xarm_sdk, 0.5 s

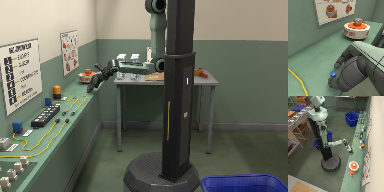R 409 324 24, 33 47 -82, 81 -58 0, 19, tips 20 30 149, 20 83 150, 8 52 89, -13 48 80. Base. Camera -999 1673 533, 55 -79 -28, -82 -57 1
arm.set_servo_cartesian([409.1, 323.6, 24.0, -179.8, -35.0, 54.3])
arm.set_gripper_position(137)
arm.move_thumb(19.9, 29.8, 148.5)
arm.move_index(20.1, 83.0, 149.7)
arm.move_middle(8.1, 52.0, 89.0)
arm.move_ring(-13.2, 48.3, 79.8)
base.move(0.0, 0.0, 0.0)

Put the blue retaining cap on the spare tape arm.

arm.set_servo_cartesian([411.4, 327.3, 17.3, -179.8, -35.1, 54.3])
arm.set_gripper_position(72)
arm.move_thumb(19.0, 35.5, 148.6)
arm.move_index(20.3, 76.2, 149.8)
arm.move_middle(8.1, 52.3, 89.1)
arm.move_ring(-13.2, 48.3, 79.9)
